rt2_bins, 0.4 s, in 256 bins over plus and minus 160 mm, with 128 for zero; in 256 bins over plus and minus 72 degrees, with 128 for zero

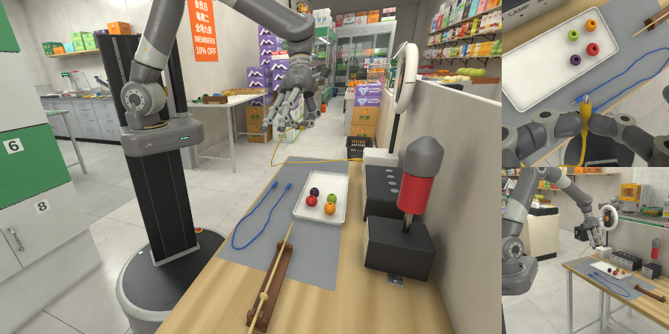R 495 347 988, 28 -23 -93, 1 -97 24, 4, tips 0 -15 157, 30 94 176, 0 12 159, -30 107 171. Camera 1009 -114 1159, -80 45 -39, 51 86 -6

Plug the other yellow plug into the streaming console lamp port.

0 173 163 67 110 119 165 255 128 128 128 128 128 128 128 128 128 128 128 128
